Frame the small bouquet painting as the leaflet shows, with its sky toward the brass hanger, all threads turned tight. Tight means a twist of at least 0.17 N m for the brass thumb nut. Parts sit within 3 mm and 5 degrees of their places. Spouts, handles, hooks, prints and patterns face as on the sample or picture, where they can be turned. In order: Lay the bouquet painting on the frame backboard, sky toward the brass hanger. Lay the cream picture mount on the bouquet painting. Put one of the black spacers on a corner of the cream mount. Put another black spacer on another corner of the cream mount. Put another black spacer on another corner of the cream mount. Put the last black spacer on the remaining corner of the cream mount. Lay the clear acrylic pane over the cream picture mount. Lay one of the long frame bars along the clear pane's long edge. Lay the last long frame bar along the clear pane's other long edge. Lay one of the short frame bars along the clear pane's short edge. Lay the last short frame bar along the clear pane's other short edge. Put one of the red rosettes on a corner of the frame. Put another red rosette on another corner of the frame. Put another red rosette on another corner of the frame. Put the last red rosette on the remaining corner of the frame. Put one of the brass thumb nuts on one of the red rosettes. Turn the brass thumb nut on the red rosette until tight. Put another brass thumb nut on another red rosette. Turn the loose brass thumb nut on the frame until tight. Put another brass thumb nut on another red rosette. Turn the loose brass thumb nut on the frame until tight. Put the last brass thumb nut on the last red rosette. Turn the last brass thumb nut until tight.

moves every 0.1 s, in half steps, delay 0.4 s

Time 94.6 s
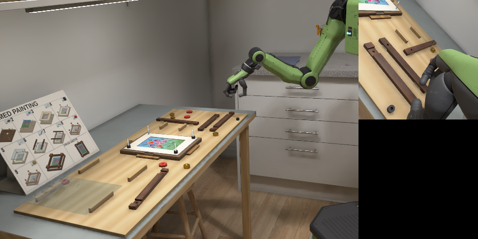C517 R556629739500600500400500507016t517525607i517568608m506544574r490540566e645613753

R502522500
R504546502
R506566502500498500500
R506572500
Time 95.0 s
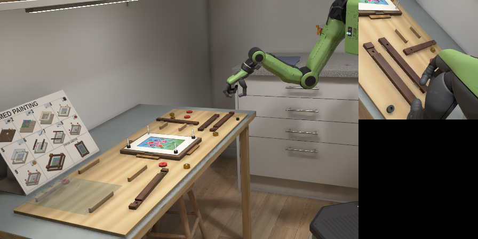C517 R557628739500600500400500507016t517525607i517568608m506544574r490540566e645613753

R504564500500498500500
R504550500500498500500
R502528500
hold
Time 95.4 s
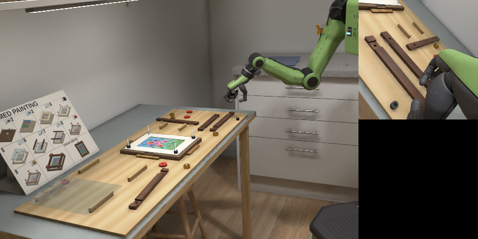C517 R558639739500600500400500506016t517525607i517568608m506544574r490540566e650616754

hold
hold
hold
R500516490500496500500
